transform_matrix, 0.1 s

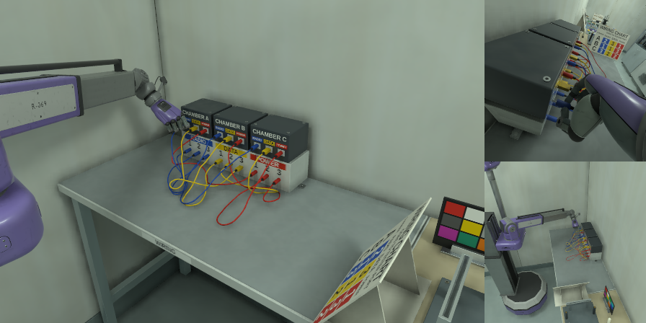R 759 348 882, 36 2 -93, 5 -100 0, 0, tips 17 36 104, 19 59 104, 7 33 71, -8 29 65, -17 31 58. Base. Camera 7 -732 1423, 62 64 -46, 71 -70 -2
matrix: 0.933 0.045 0.356 0.759 0.040 -0.999 0.020 0.348 0.357 -0.005 -0.934 0.882; gripper: 0.000; thumb: 0.017 0.036 0.104; index: 0.019 0.059 0.104; middle: 0.007 0.033 0.071; ring: -0.008 0.029 0.065; little: -0.017 0.031 0.058
base: 0.000 0.000 0.000

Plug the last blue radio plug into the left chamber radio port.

matrix: 0.933 0.046 0.356 0.768 0.041 -0.999 0.020 0.349 0.357 -0.004 -0.934 0.882; thumb: 0.019 0.047 0.098; index: 0.021 0.049 0.097; ring: -0.008 0.029 0.063
